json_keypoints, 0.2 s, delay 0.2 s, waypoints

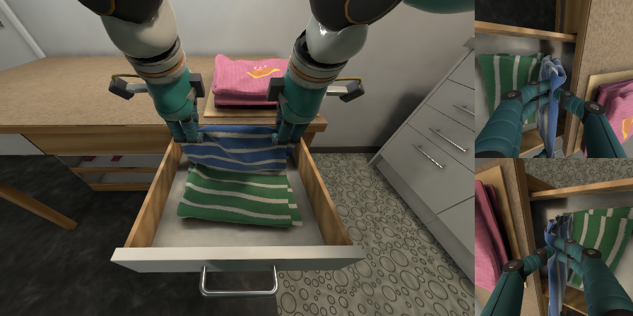R 462 -90 845, 42 0 -91, -91 -2 -42, 0, tips 0 -7 144, 12 6 147, -12 9 146. L 464 90 849, 42 0 -91, 91 0 42, 0, tips 0 6 143, 12 -10 146, -12 -11 145. Base. Head 0 46. Camera 189 0 1043, 70 0 -72, 0 -100 0
{"right": {"points": [412.1, -89.8, 953.9, 471.0, -89.8, 848.8, 452.8, -90.2, 840.5], "thumb": [0.0, -6.6, 144.3], "index": [11.5, 6.4, 147.4], "middle": [-11.5, 9.4, 146.0]}, "left": {"points": [413.5, 90.1, 958.4, 472.6, 90.4, 853.5, 454.4, 90.3, 845.1], "thumb": [0.0, 5.5, 143.5], "index": [11.5, -10.4, 146.4], "middle": [-11.5, -11.4, 145.5]}, "base": [0.0, 0.0, 0.000], "head": [0.000, 0.798]}

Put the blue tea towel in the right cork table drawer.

{"right": {"points": [406.5, -89.8, 948.6, 466.0, -89.8, 843.9, 447.9, -90.2, 835.5], "thumb": [0.0, 13.6, 132.7], "index": [11.5, -13.5, 137.0], "middle": [-11.5, -7.4, 137.9]}, "left": {"points": [407.6, 90.1, 954.4, 466.9, 90.4, 849.6, 448.3, 90.3, 841.1], "thumb": [0.0, -12.1, 133.5], "index": [11.5, 7.2, 138.3], "middle": [-11.5, 4.3, 138.6]}, "head": [0.000, 0.793]}
